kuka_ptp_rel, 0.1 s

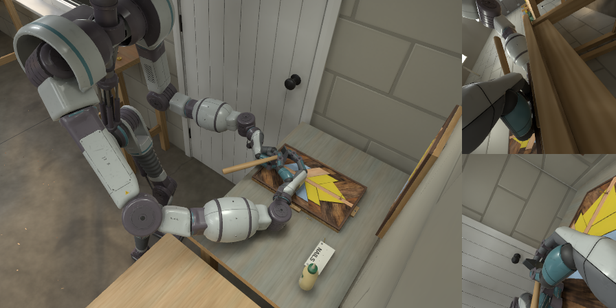R joints 49 19 -58 66 142 -59 -7, 620 147 957, -67 74 10, 74 67 -7, 16, tips 28 40 153, 34 75 154, 10 78 154. L joints -2 12 0 107 99 -36 -164, 613 164 895, 100 -6 -7, 4 98 -19, 0, tips 23 -51 133, 28 -64 135, 9 -55 81. Torso joints 557. Base. Camera 787 -750 1897, -27 63 -73, 90 43 3

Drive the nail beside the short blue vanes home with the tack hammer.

R: PTP_REL {A1 0.84, A2 1.42, A3 -0.08, A4 3.05, A5 -0.05, A6 1.29, A7 2.29}
R: GRIP(1.5)
R: SET_thumb({thumb_x -1.2, thumb_y 0.1, thumb_z -0.2})
L: PTP_REL {A1 0.11, A2 0.04, A3 -0.03, A4 0.05, A5 -0.05, A6 0.04, A7 0.09}
